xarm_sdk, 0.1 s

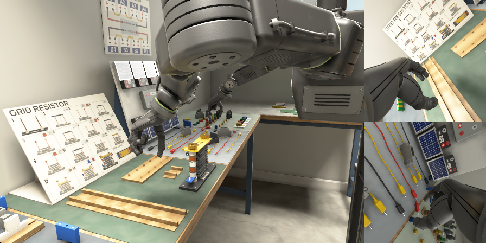R 504 -610 108, -3 -39 -92, 99 12 -8, 25, tips 13 13 104, 12 66 105, 6 36 62, -9 34 56, -18 32 50. L 453 221 163, 0 0 -100, -100 1 0, 46, tips 13 -10 104, 20 -68 105, 6 -69 105, -8 -34 55, -18 -32 50. Base. Camera 133 766 378, 38 -90 -22, -92 -38 -2
right.set_servo_cartesian([504.3, -609.7, 108.4, -174.8, 22.6, 98.9])
right.set_gripper_position(267)
right.move_thumb(12.6, 13.0, 104.4)
right.move_index(12.5, 65.6, 105.3)
right.move_middle(5.6, 36.2, 62.3)
right.move_ring(-8.6, 34.1, 55.6)
right.move_little(-18.4, 32.3, 49.6)
left.set_servo_cartesian([453.3, 220.7, 163.3, 180.0, 0.3, -90.5])
left.set_gripper_position(486)
left.move_thumb(12.8, -9.8, 104.0)
left.move_index(20.1, -68.1, 104.8)
left.move_middle(5.7, -68.8, 105.1)
left.move_ring(-7.9, -33.6, 55.4)
left.move_little(-17.7, -32.4, 50.1)
base.move(0.0, 0.0, 0.0)

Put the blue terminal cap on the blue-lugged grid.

right.set_servo_cartesian([519.1, -666.2, 88.1, -174.0, 25.2, 102.7])
right.move_index(12.3, 66.5, 105.4)
right.move_middle(5.5, 36.7, 62.0)
right.move_ring(-8.7, 34.1, 55.8)
right.move_little(-18.1, 32.3, 49.6)
left.set_servo_cartesian([453.4, 220.8, 163.1, 180.0, 0.2, -90.5])
left.set_gripper_position(488)
left.move_thumb(12.5, -9.6, 103.6)
left.move_index(20.1, -68.2, 104.9)
left.move_middle(5.7, -69.1, 105.0)
left.move_little(-17.5, -32.4, 50.2)
base.move(0.1, 0.1, 0.0)
